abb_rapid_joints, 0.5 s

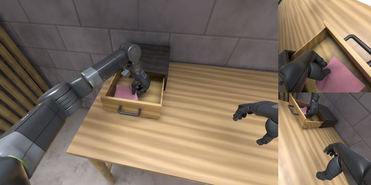R joints 69 85 -61 133 79 -60 22, 379 -279 162, -1 0 -100, 88 48 0, 73, tips 15 3 124, 21 90 125, 4 91 125, -12 91 122, -27 91 109. L joints 71 19 -58 64 72 -91 -53, 563 128 56, 0 37 -93, 0 93 37, 0, tips 21 -34 125, 21 -51 126, 5 -48 125, -12 -47 122, -28 -49 109. Torso joints 266. Base. Head 11 43. Camera 104 15 556, 67 15 -73, 20 -98 -1
T_ROB_R: MoveAbsJ [68.9,85.0,-61.1,132.6,78.6,-59.9,21.7], vmax, fine, tool0;
T_ROB_R: g_MoveTo 72.5;
T_ROB_R: Set_thumb [14.9,3.0,124.2];
T_ROB_R: Set_index [21.1,90.3,125.3];
T_ROB_R: Set_middle [3.9,90.8,125.0];
T_ROB_R: Set_ring [-12.2,90.9,121.6];
T_ROB_R: Set_little [-26.9,90.6,108.7];
T_ROB_L: MoveAbsJ [70.8,19.0,-57.9,63.7,71.8,-91.3,-52.9], vmax, fine, tool0;
T_ROB_L: g_MoveTo 0.0;
T_ROB_L: Set_thumb [21.2,-34.5,124.8];
T_ROB_L: Set_index [21.4,-51.2,125.9];
T_ROB_L: Set_middle [4.7,-47.5,124.8];
T_ROB_L: Set_ring [-12.5,-47.3,121.9];
T_ROB_L: Set_little [-27.6,-49.0,109.4];
Set_torso [266.0];
Set_base [0.0,0.0,0.0];
Set_head [11.4,43.0];

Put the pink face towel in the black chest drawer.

T_ROB_R: MoveAbsJ [68.9,84.9,-61.1,132.6,78.6,-59.9,21.8], vmax, fine, tool0;
T_ROB_R: g_MoveTo 72.7;
T_ROB_R: Set_thumb [15.0,3.9,124.2];
T_ROB_R: Set_index [21.0,91.1,125.2];
T_ROB_R: Set_middle [4.0,91.0,125.0];
T_ROB_R: Set_ring [-12.1,91.8,121.5];
T_ROB_R: Set_little [-27.2,92.6,108.5];
T_ROB_L: MoveAbsJ [71.3,15.5,-59.0,62.3,70.1,-90.8,-50.7], vmax, fine, tool0;
T_ROB_L: Set_thumb [21.0,-77.2,100.7];
T_ROB_L: Set_index [18.2,-24.6,111.4];
T_ROB_L: Set_middle [5.0,-36.5,118.5];
T_ROB_L: Set_ring [-12.5,-48.0,121.8];
T_ROB_L: Set_little [-27.6,-49.7,109.4];
Set_head [11.3,43.0];
